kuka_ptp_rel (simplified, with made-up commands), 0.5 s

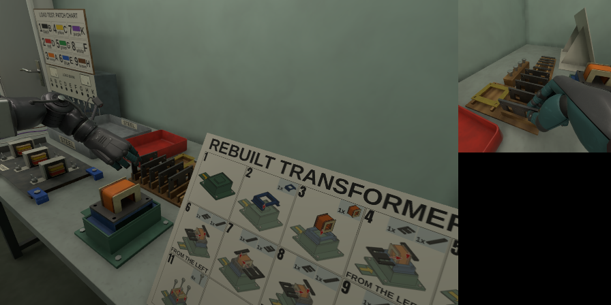R joints -8 85 148 -47 -64 124, 800 -23 70, 59 1 -81, 0 -100 0, 0, tips 15 40 122, 24 54 121, 8 54 123, -8 30 73, -17 32 64. Torso joints 633. Base. Camera 416 -563 402, 79 45 -42, 53 -84 8

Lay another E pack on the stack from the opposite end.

PTP_REL {A1 5.60, A2 7.75, A3 -33.2, A4 15.18, A5 3.49, A6 -8.76}
SET_thumb({thumb_x 1.3, thumb_y 1.0, thumb_z -1.1})
SET_middle({middle_x 0.6, middle_y 1.0, middle_z -0.1})
SET_ring({ring_x 0.3, ring_y -1.7, ring_z -5.8})
SET_little({little_x -0.6, little_y -1.0, little_z -5.4})
